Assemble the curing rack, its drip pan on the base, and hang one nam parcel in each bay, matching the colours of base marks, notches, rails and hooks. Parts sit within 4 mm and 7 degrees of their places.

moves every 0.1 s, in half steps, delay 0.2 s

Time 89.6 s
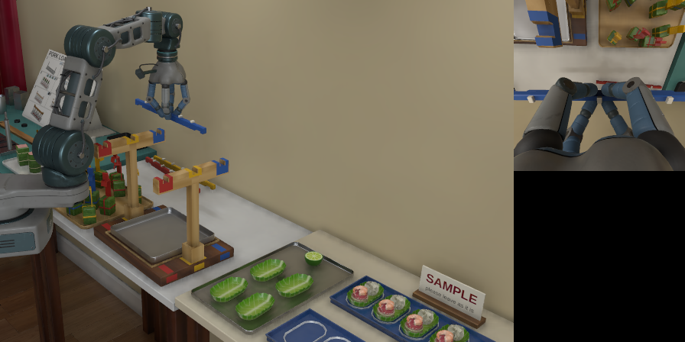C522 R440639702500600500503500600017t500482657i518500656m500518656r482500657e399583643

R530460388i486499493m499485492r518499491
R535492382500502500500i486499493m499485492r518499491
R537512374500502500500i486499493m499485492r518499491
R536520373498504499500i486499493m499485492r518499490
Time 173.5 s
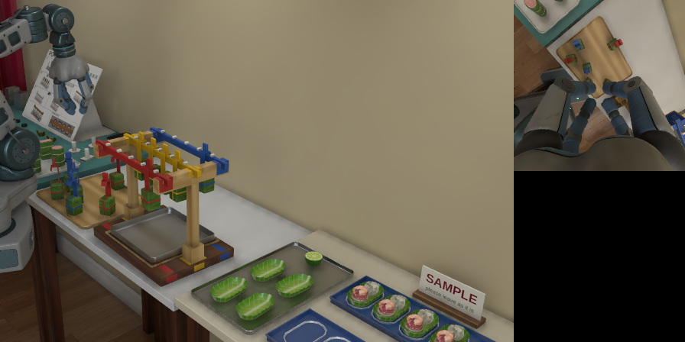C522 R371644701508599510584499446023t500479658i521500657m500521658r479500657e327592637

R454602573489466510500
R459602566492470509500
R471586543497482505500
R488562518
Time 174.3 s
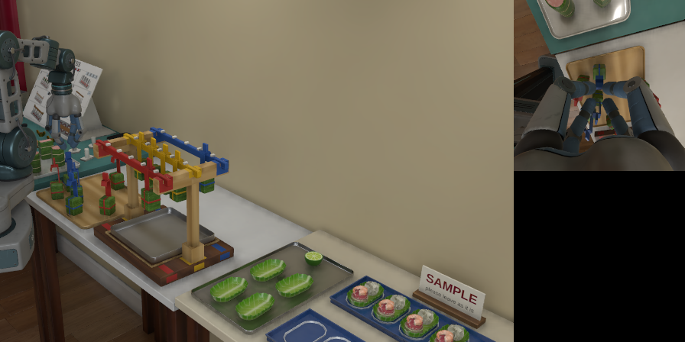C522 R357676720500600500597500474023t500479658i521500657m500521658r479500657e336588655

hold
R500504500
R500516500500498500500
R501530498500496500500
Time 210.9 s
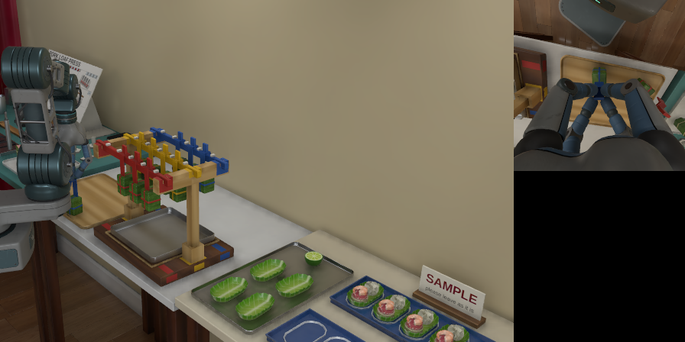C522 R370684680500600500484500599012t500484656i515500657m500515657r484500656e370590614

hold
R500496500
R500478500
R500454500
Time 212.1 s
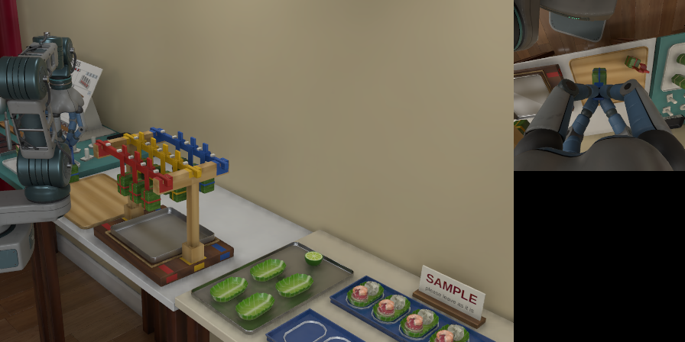C522 R370653678500600508533492594009t500486656i514500656m500514656r485500656e371594599

R507436490508556505500e482508488
R512430486509562508500e490506489
R518424480511570512500
R519424482513572513500
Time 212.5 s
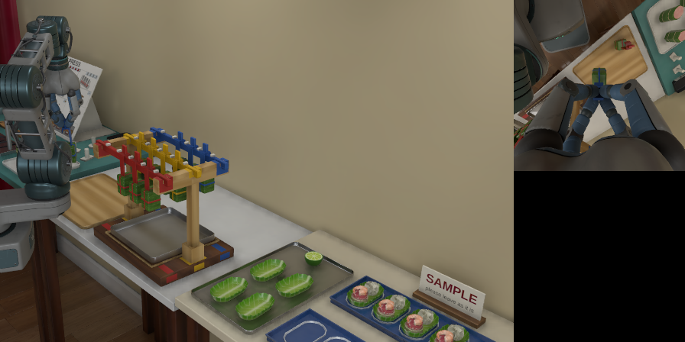C522 R371638676501599515571489570009t500486656i514500656m500514656r485500656e368596596

R528428480510570514500
R540434476510570514500
R547440476508570513500
R553448477504572512500
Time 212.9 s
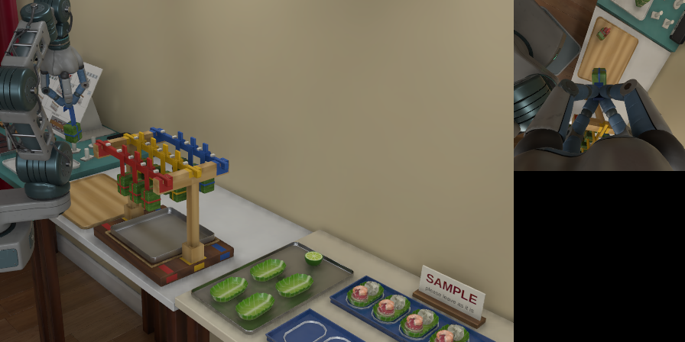C522 R376622671500597523597494524009t500486656i514500656m500514656r485500656e364597596

R562458478501572513500
R569472478500570512500
R570482477501570510500
R571490475502572508500e496488524
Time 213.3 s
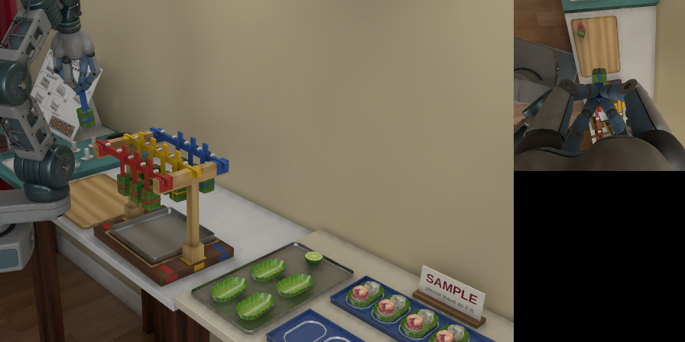C522 R388612667503597525596504471009t500486656i514500656m500514656r485500656e359593602

R574496474502572508500
R577500474503572509500
R574502474504570508500
R573502476504570508500
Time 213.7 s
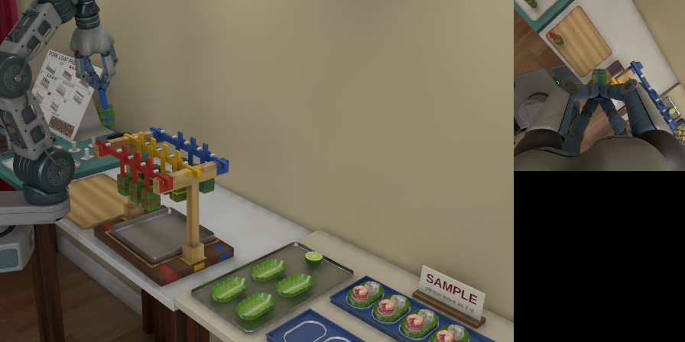C522 R404610662508597523567512427009t500486656i514500656m500514656r485500656e359591607

R574504474504572508500
R574508474507572507500
R574518479503562507500
R571538489492538512500
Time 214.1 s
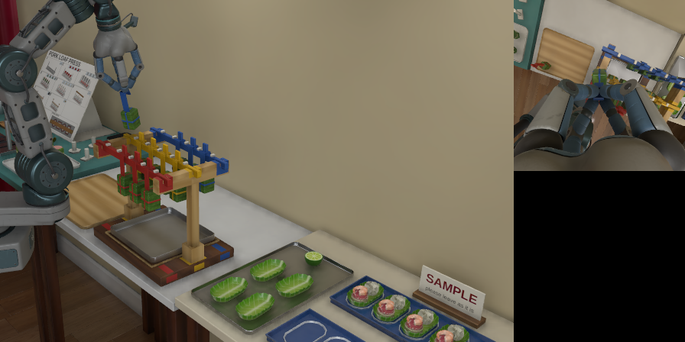C522 R417610658512597522527518405009t500486656i514500656m500514656r485500656e361589612

R565564507482516517500
R551592521474506519500e550500540
R531598525475502517500i491501495m500491495
R516580520485500512500
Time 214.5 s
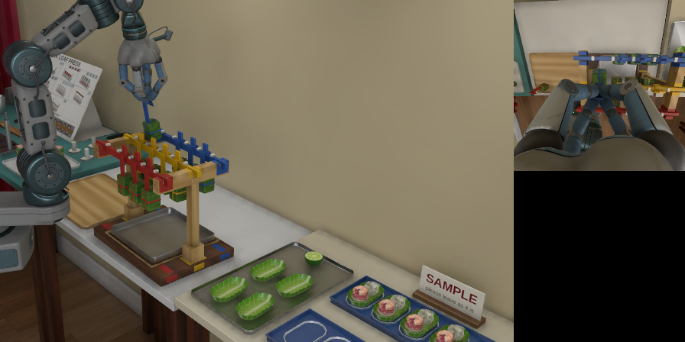C522 R434620656507599511494511401008t500486656i514500656m500514656r485500656e372588622

R505552511494498506500
R501524503
hold
hold
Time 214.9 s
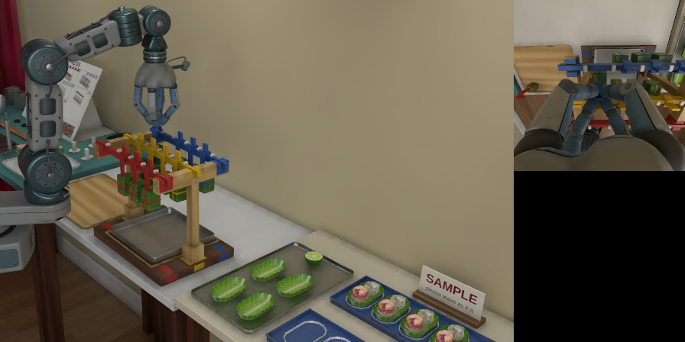C522 R436635660500600500494500400009t500486656i514500656m500514656r485500656e375589625

hold
R513498509500502500500
R526500519
R533508526500502500500
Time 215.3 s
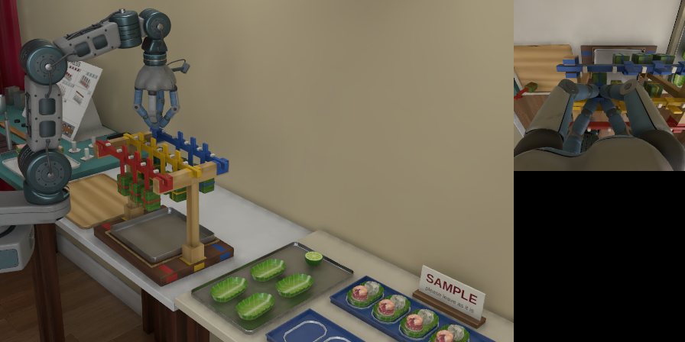C522 R436636660500600500494500400009t500486656i514500656m500514656r485500656e375589625

R531514525500502500500t500504498i493500497m500493497r507500497
R521522516t500501499i498500499m500498499r502500499
R507528507t500499500i501500500m500501500r499500500
R500518500t500497500i503500500m500503500r497500500
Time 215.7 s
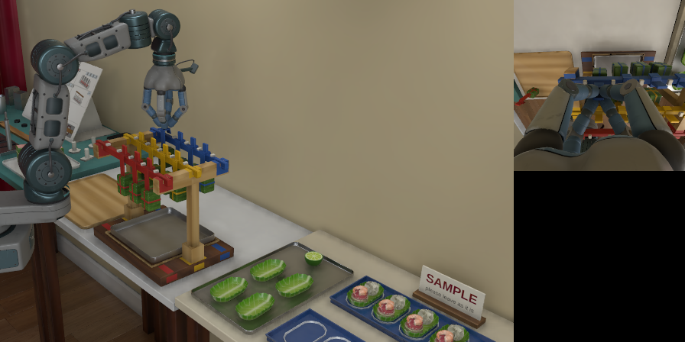C522 R442637664500600500492500400009t500486656i514500656m500514656r485500656e382590630

Rt500497500i503500500m500503500r497500500
hold
hold
R500478500t500498500i502500500m500503500r499500500
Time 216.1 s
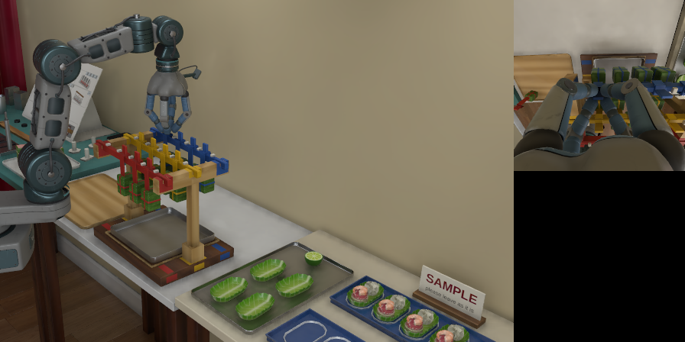C522 R443641665500600500492500400015t500483656i517500656m500517657r482500656e382590631

R497454501499498497500t500497501i503500501r498500501
R491434503505480489500i503500501m500503501r498500501
R478426507511460479500r498500501
R449434519513446473500
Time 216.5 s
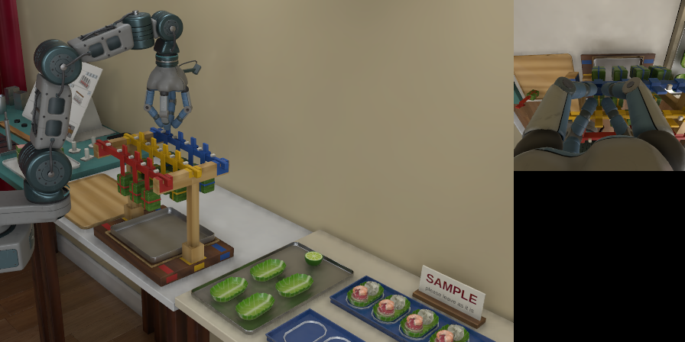C522 R443634666502600501494501400020t500480657i519500657m500519657r481500657e381590630

R421454532511436472500i501500500m500501500
R402472543508430477500r499500500e432500432
R398484546505430484500i501500500e460504430
R398492546505430489500e475508436
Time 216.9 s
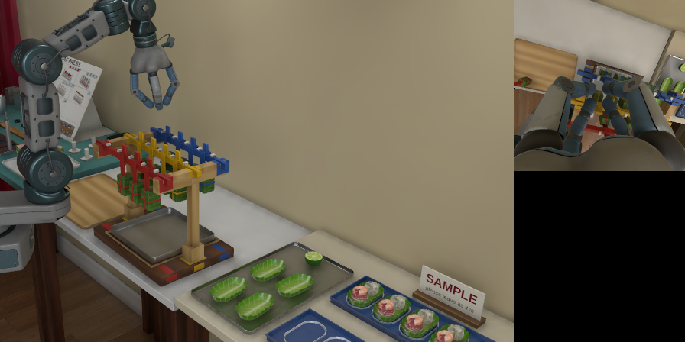C522 R431622671518597514537507407022t500479657i521500657m500521657r480500657e366589619

R394498548505428489500
R393502550505428484500
R394508548505430482500
R393518550503430481500
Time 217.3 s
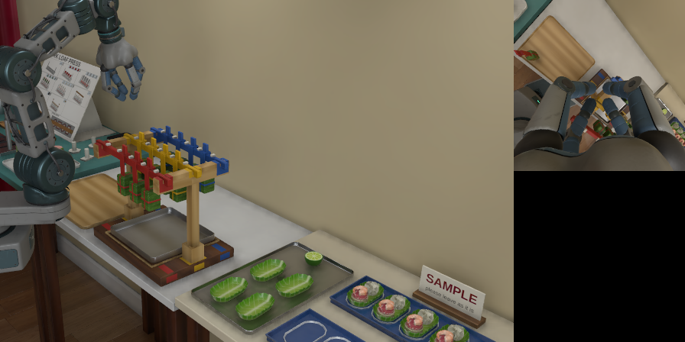C522 R409621680517595527579503439023t500479657i521500657m500521657r479500657e361591607

R396530549502430479500
R402542548496432481500
R407552547485432483500
R413566546474432485500
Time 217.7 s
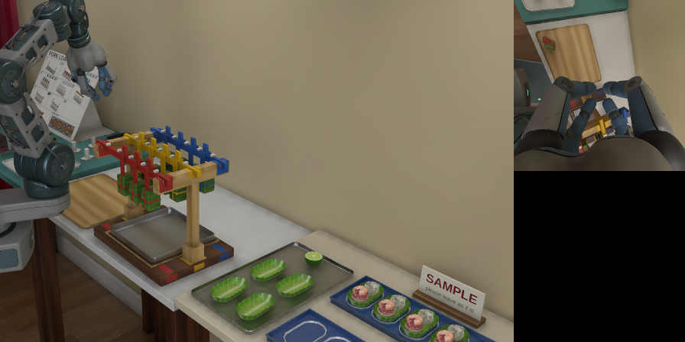C522 R387625689516591538598489485023t500479657i521500657m500521657r479500657e351598606

R420574541469432489500
R431580536468434494500e420492579
R443584532470434495500e411488578
R445588529471432497500e425482570
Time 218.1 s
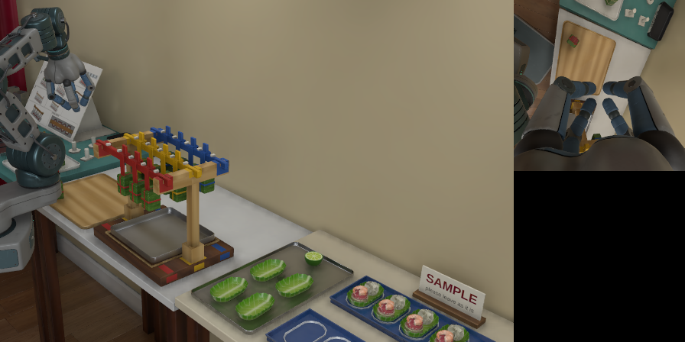C522 R368639698510596527591480537023t500479657i521500657m500521657r479500657e334598620

R445592526471430500500
R449596524475434502500
R453598524477442502500
R466584516486462503500
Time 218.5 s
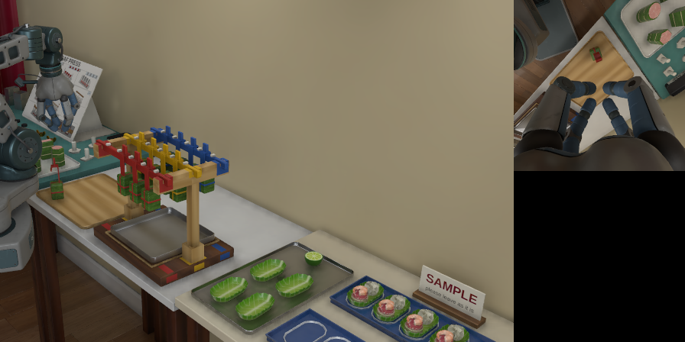C522 R356659703502600508560492579023t500479657i521500657m500521657r479500657e326594633

R483562508494484501500
R496534502
hold
R500500500
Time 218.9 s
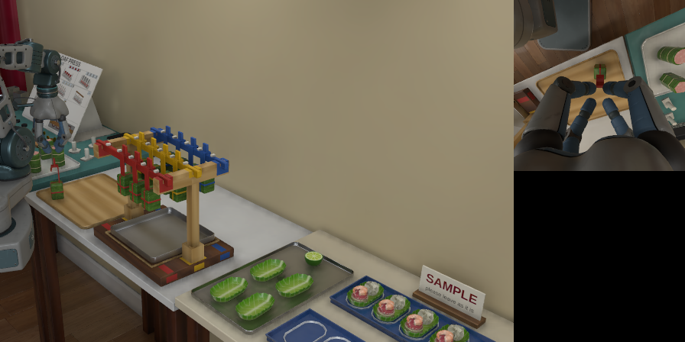C522 R350675705500600499541501591023t500479657i521500657m500521657r479500657e329591640

hold
hold
hold
R500516500
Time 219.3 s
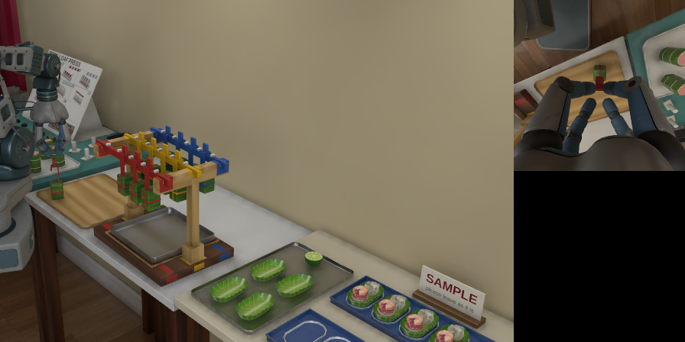C522 R350676705500600500541500591023t500479657i521500657m500521657r479500657e329591639

R500532500
R500538500
R500532500t500504500i495500500m500496500r505500500
R500518500
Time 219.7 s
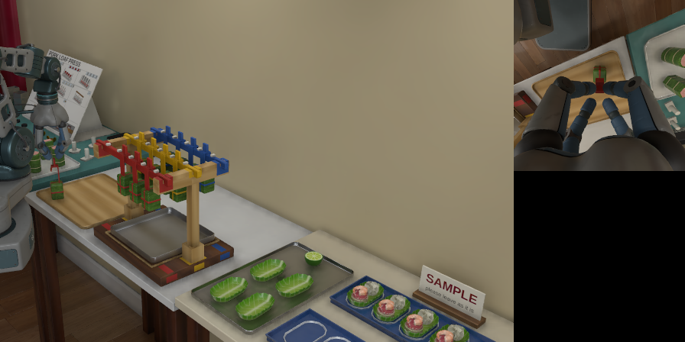C522 R350680705500600500541500591023t500479657i521500657m500521657r479500657e330590641

R500506500t500505500m500496500
R500502500t500501500i499500500m500499500r501500500
Rt500504498i494500497m500494497r506500497
Rt500506497i490500495m500490495r510500495
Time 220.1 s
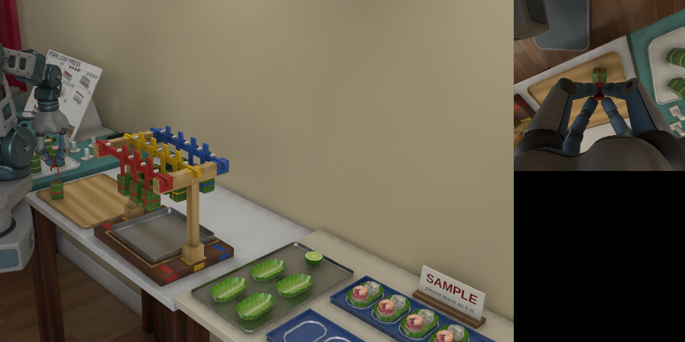C522 R350684705500600500541500591015t500484657i517500657m500518657r483500657e330590642

Rt500508496i488500494m500488494r512500494
hold
hold
R500494500i491500496m500491496
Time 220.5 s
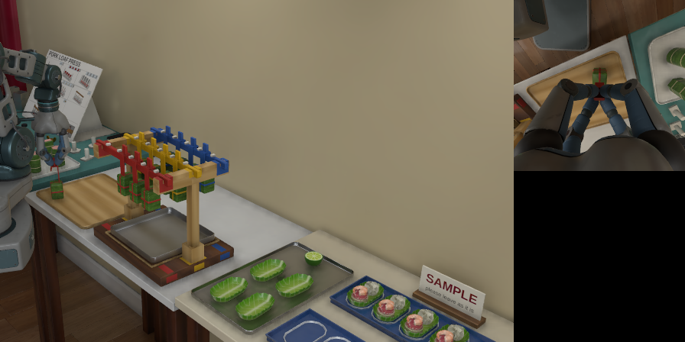C522 R350684705500600500541500591010t500486656i514500656m500515656r486500656e330590642

R500476500
R500454500500502500500
R501424498500512500500
R501400498500524500500e477506480
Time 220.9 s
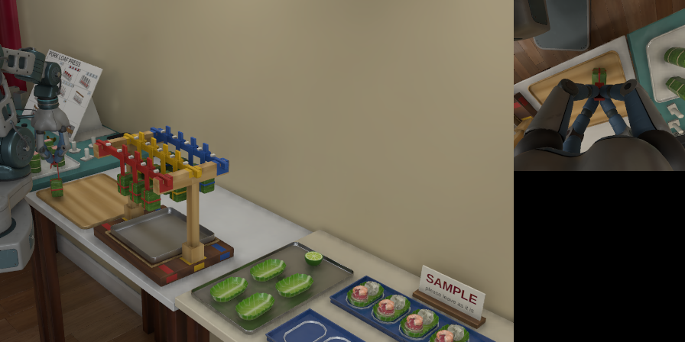C522 R350679706500600500541500591010t500486656i514500656m500515656r486500656e330591640

R500394500500546500500
R501398498500564500500
R506404487499572502500
R515414469499572502500
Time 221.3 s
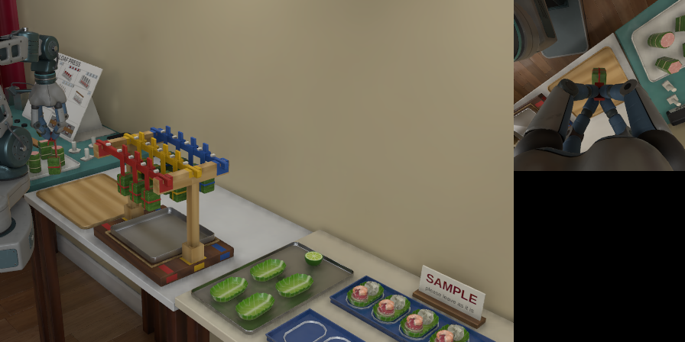C522 R350657705500600501567499574010t500486656i514500656m500515656r486500656e325592637

R529440445500574500500
R539464425500574500500
R546482415497574501500
R548490412497574501500
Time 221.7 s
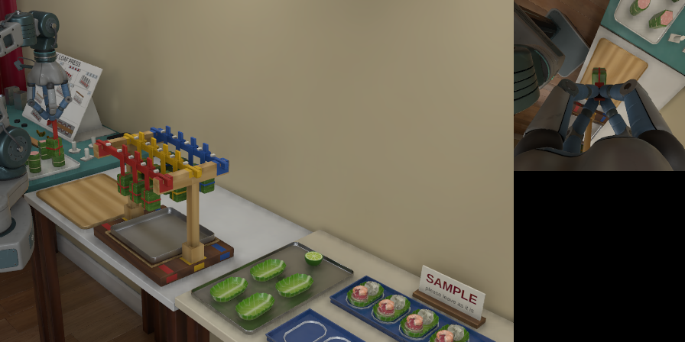C522 R356644695500600501596499530010t500486656i514500656m500515656r486500656e320594634

R548492412497574501500
R548492409498574499500
R548492409498574499500
R548492409497574501500e493518529
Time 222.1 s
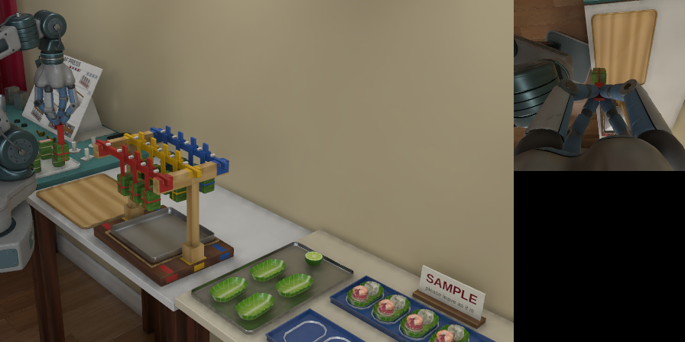C522 R366642677500600501597500476010t500486656i514500656m500515656r486500656e312598634

R549492410497574501500e502512544
R549492410497574501500e511506560
R548490412498574499500e526500562
R551490411498574499500
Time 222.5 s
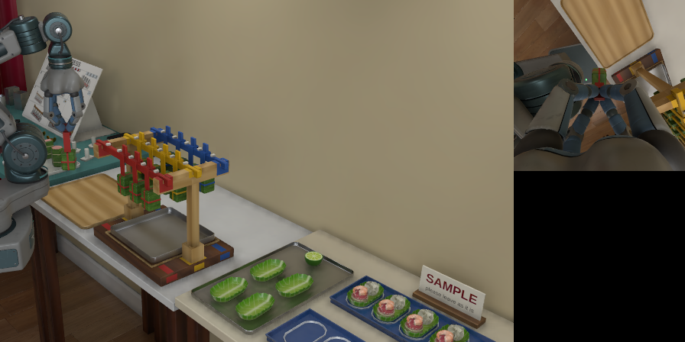C522 R377640658500600501571501430010t500486656i514500656m500515656r486500656e312601642

R557490413497574501500
R561490418497574501500
R570488426498572499500
R574486434498566499500
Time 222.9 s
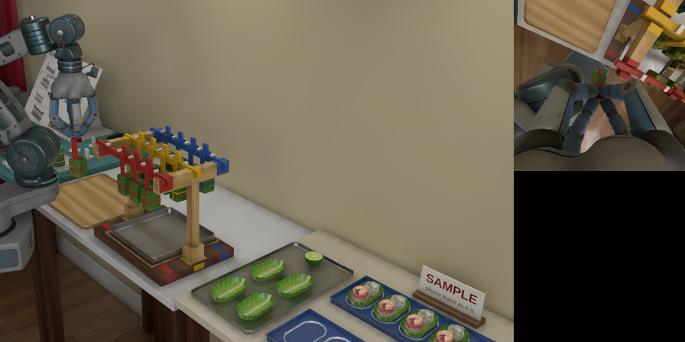C522 R389638641500600501525501403010t500486656i514500656m500515656r486500656e323599652

R568490454498542499500
R554496476
R530500491
hold
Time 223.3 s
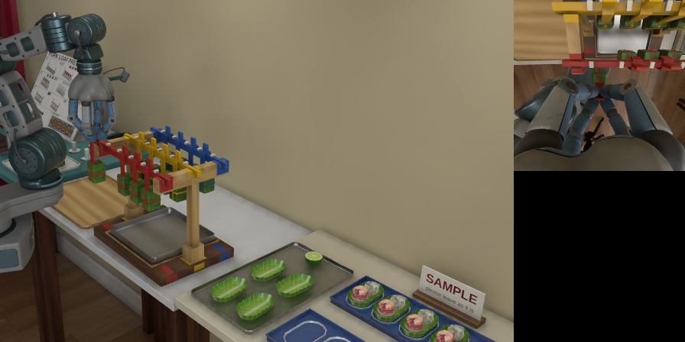C522 R403636632500600500493500400010t500486656i514500656m500515656r486500656e337593650

R500500500500500500500
hold
R502498501
R508498505t500505498i490499495r509499496
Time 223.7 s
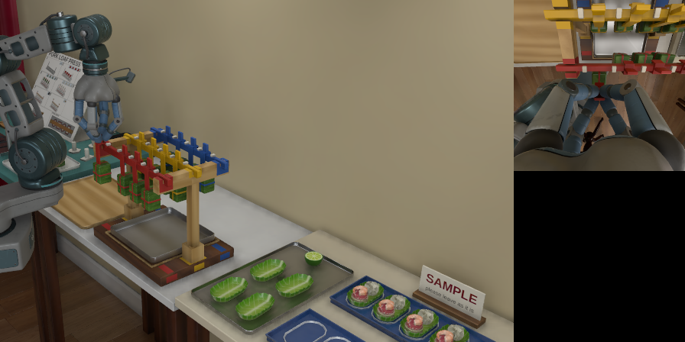C522 R404636632500600500494500400010t500486656i514500656m500515656r486500656e338592650

R516500513
R526502522
R530504527
R526512522
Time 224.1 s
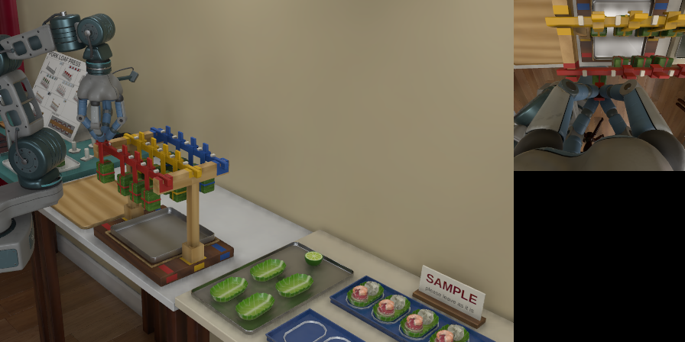C522 R408636634500600500494500400010t500486656i514500656m500515656r486500656e340591649

R516522513t500504498i493499496m500493496r507499496
R507524504t500501499i498500499m500498499r502500499
R502520501t500499500i501500500m500501500r499500500
R500512500t500497500i503500500m500503500r497500500
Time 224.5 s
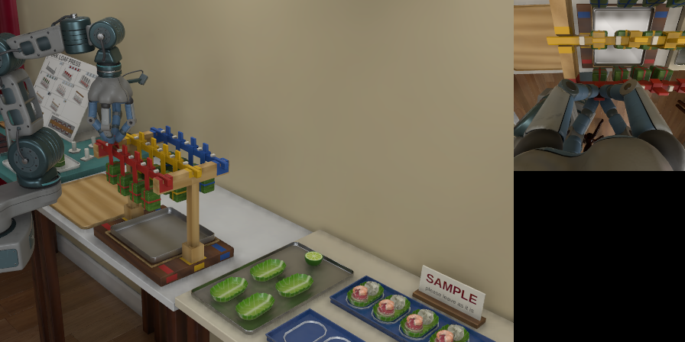C522 R411640638500600500494500400010t500485656i514500656m500515656r485500656e342590648

R500504500t500496500i504500500m500504500r496500500
Rt500497500
hold
R500498500t500498500i502500500r498500500
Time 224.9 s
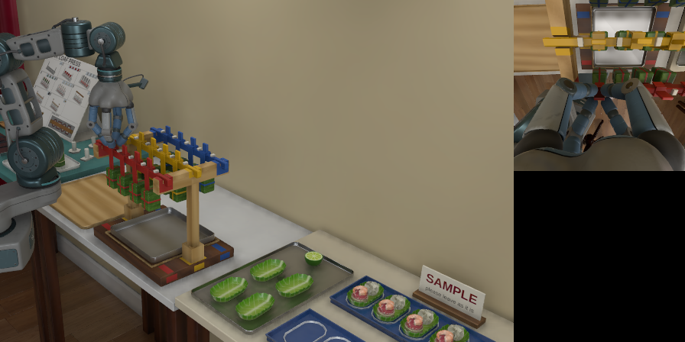C522 R411641638500600500494500400018t500482656i518500656m500519656r482500657e342590648

R500482500t500498501i503500501m500501501r498500501
R499466502m500502501
R494452513501500498500
R486442529503500495500t500493500i507500500m500507500r493500500
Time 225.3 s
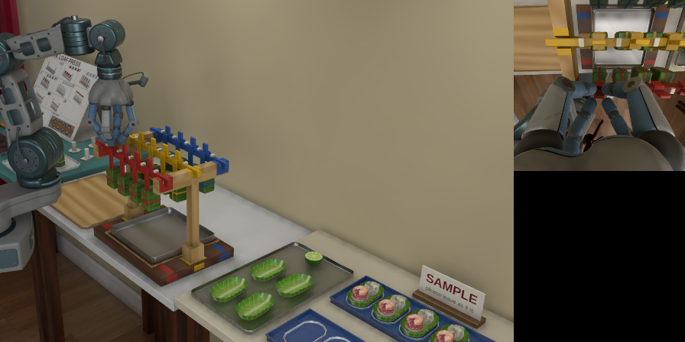C522 R411638638500600500494500400021t500479657i520500657m500520657r480500657e342590648

R473438556507500490500t500482500i519500500m500519500r481500500
R464438577510500485500t500471500i530500500m500529500r470500500
R460438584511500483500t500465500i537500500m500537500r463500500
R461442577511500483500t500462500i540500500m500540500r460500500
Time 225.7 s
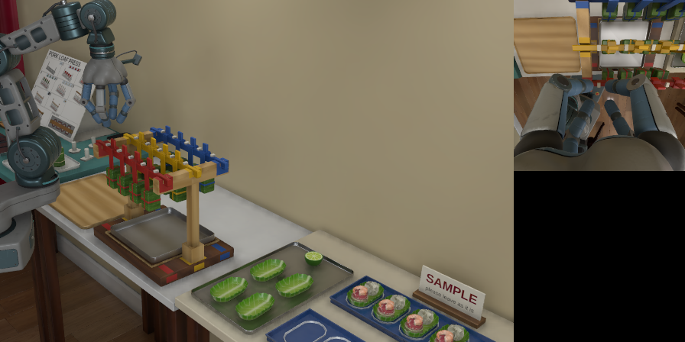C522 R406625649507600504494505400052t500463658i535500658m500535658r465500658e337591647

R472458558509500487500t500465500i541500500m500541500r459500500
R482474538505500492500t500468500i536500499m500536499r464500499
R492488519m500524499
R498496506503498499500t500488499i512500499
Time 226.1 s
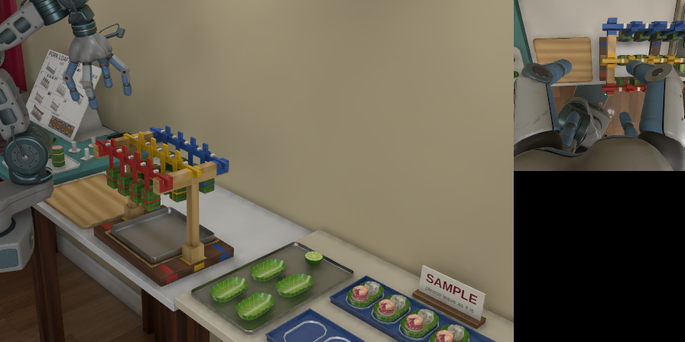C522 R399615662517598510494511401143t500419658i582500659m500581659r418500659e330592647

hold
hold
hold
hold
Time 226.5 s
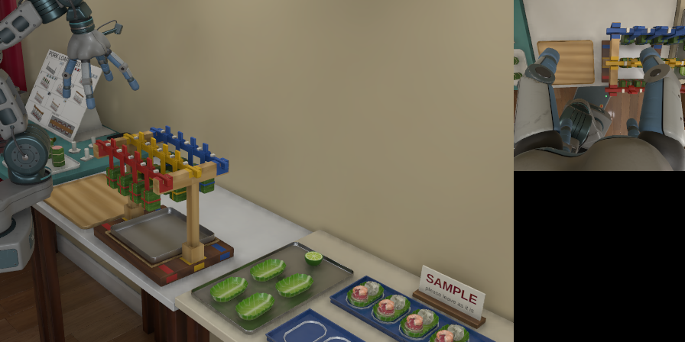C522 R399615662517598512495513401160t500407658i594500658m500594657r406500657e330592647

hold
hold
hold
hold
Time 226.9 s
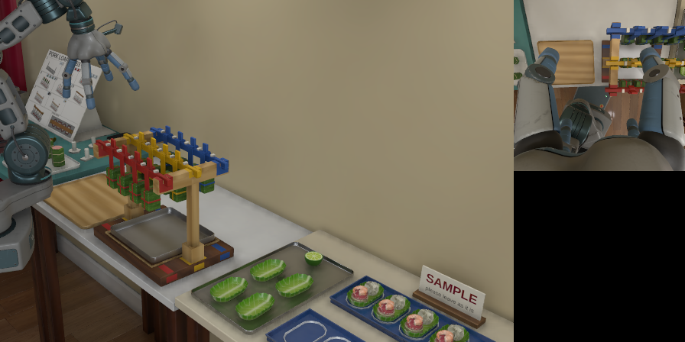C522 R399615662517598512495513401160t500407658i594500658m500594657r406500657e330592646

hold
hold
hold
hold
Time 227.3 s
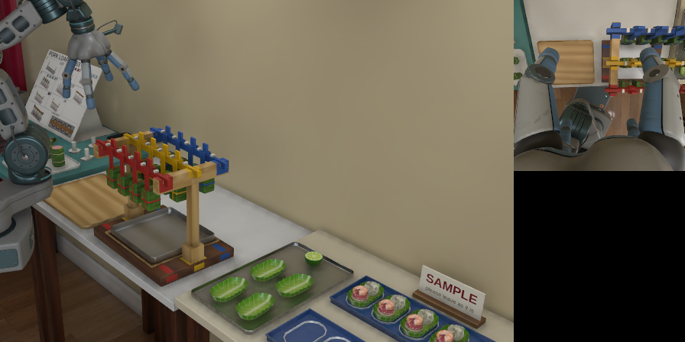C522 R399615662517598512495513401160t500407658i594500658m500594657r406500657e330592646

done
